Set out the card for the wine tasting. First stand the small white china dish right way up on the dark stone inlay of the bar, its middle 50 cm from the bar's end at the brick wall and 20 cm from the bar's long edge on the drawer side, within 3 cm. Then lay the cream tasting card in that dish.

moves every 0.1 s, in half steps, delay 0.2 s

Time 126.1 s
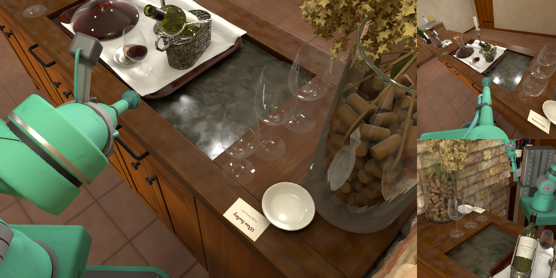C554 R461608351499562579600503498040e367546300

hold
R507502498495498496500
R515506495490496488500
R528512487480490478500
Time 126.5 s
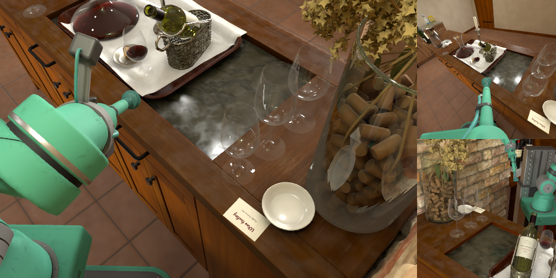C554 R461609351500563578600502499040e367546300

R542520479469486468500
R552526474463480461500
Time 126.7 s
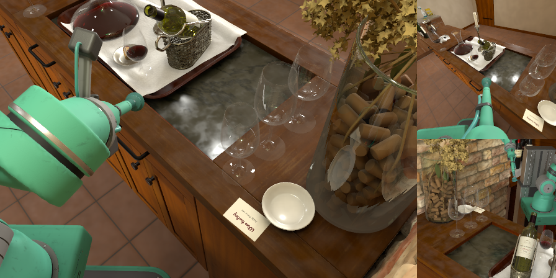C554 R464610349502568573600494502040e367546299

R554526473459476460500
R559528470458474462500
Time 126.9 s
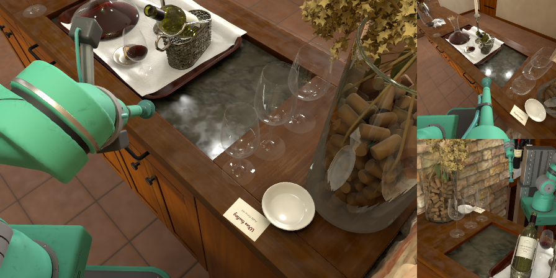C554 R470613347508577564597480512040e368545298

R561530471458472464500
R562532469457470466500
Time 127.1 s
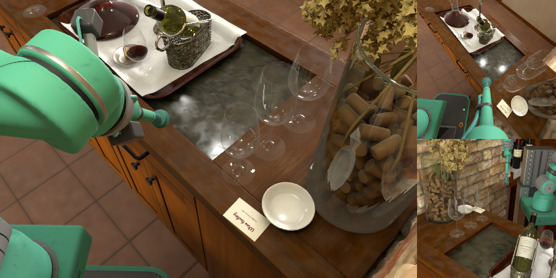C554 R476616343514584552592469526040e370545297

R563530467459468466500
R565532466458466468500
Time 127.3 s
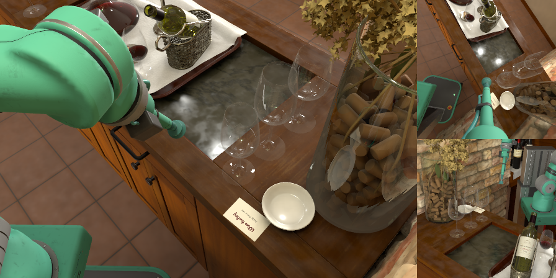C554 R481619341518588543586464537040e372545296

R567534467457462472500
R572534466460460475500
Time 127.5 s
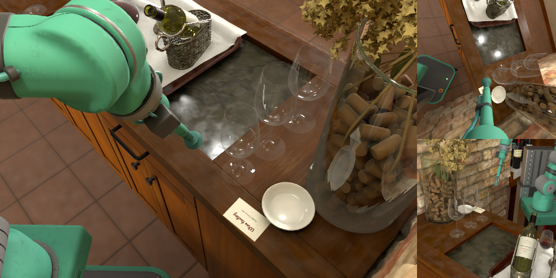C554 R491623336526592529572461558040e377544295

R575536463461458478500
R578540460464454483500
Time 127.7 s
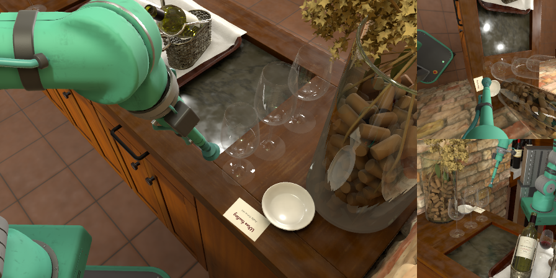C554 R499627333531593519558465574040e382544296

R582542459469448487500
R581552469472446490500
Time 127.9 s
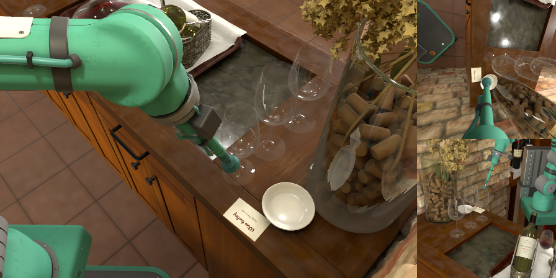C554 R507632328535593512541473587040e389544298

R577562487473446492500
R567568503476448496500
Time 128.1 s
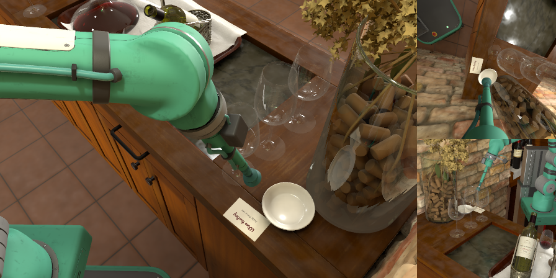C554 R516637325535593510521482596040e398544300

R554566515479452499500
R538552520485462501500
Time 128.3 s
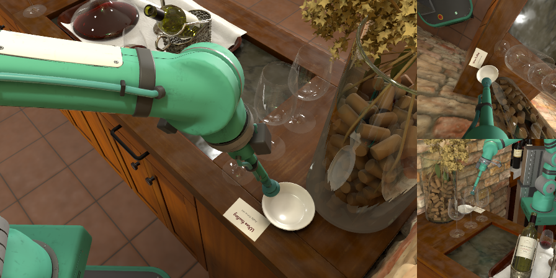C554 R523643325535593508505489599040e403545301

R521536518491474501500
R511518510496486501500
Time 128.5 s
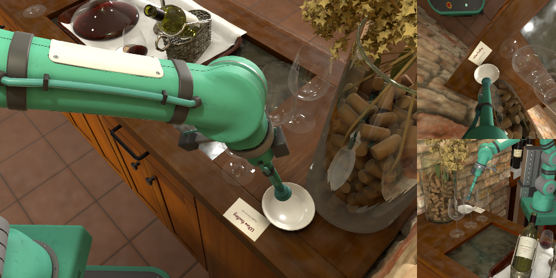C554 R529652327532594507485498599040e415548303

R502506505498496499500
R499498502
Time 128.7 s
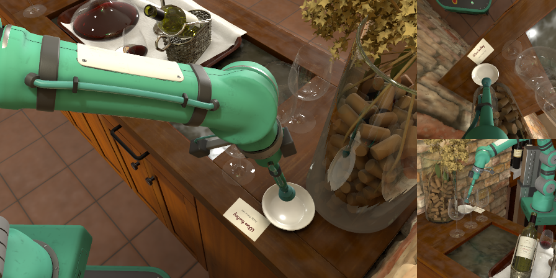C554 R530654328531595507479499598040e418549304

hold
hold
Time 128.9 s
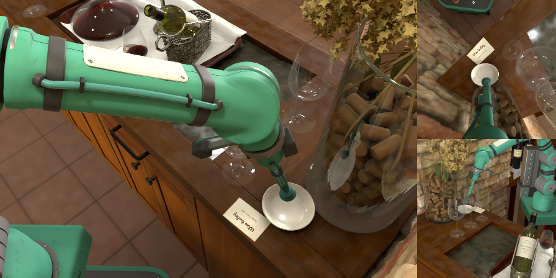C554 R530654328532595507479500598040e418549304

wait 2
R497496501
hold
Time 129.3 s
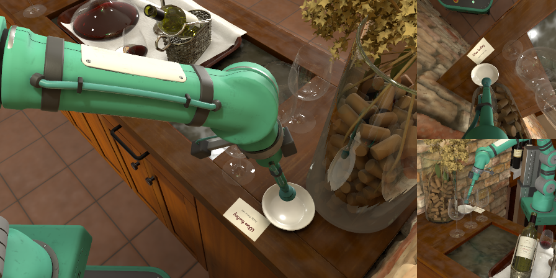C554 R530654328532595507479500598040e418549304

hold
R500500500500500500460
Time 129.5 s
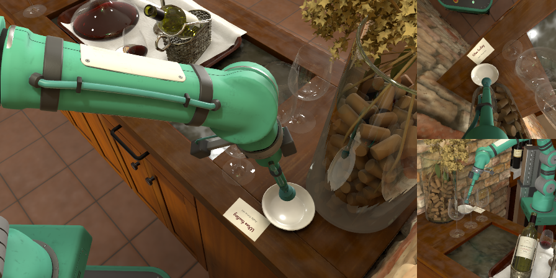C554 R530654329532595507479500598040e417549304

R501508498499500504500
R503520499497500508500
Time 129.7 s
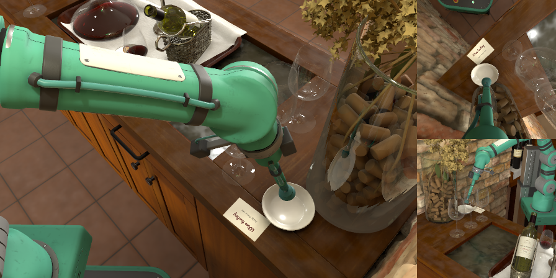C554 R530654329532595507479500598040e418549304

R504540499497500514500
R504554499497500520500
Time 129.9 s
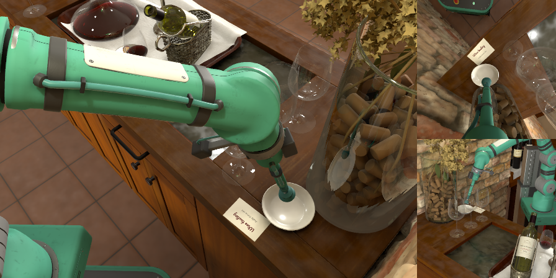C554 R531656328529595506479500598000e420549305

R507552498497500516500
R504544499497500508500
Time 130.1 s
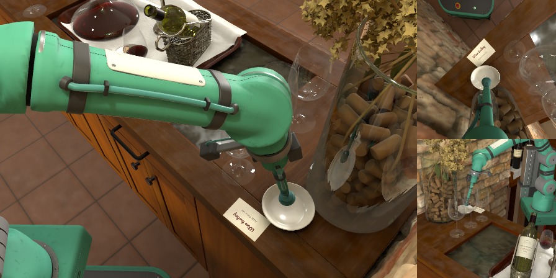C554 R531662328522597505479500598000e427552306

R502532501499500504500
R504522501
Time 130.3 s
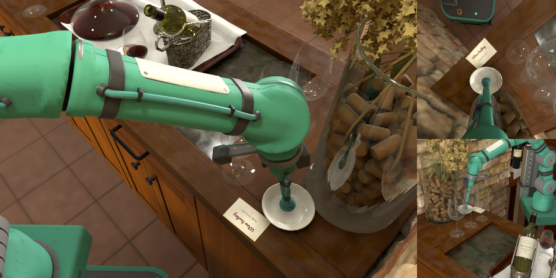C554 R532667328518598504479500598000e431554307

R504516501
R498516499
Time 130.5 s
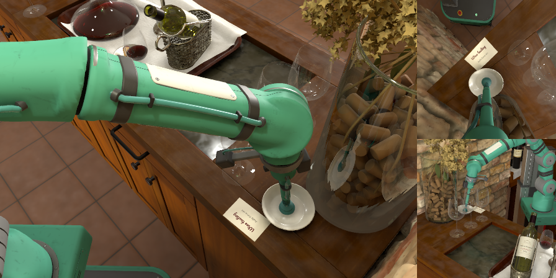C554 R533670328518598504479500598000e433555307

R500514500
R498512499
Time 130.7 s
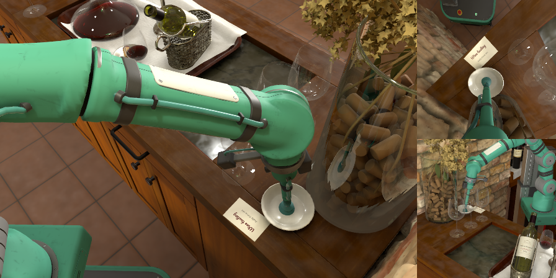C554 R533670328517598504479500598000e434556307

R496502499
R494488498
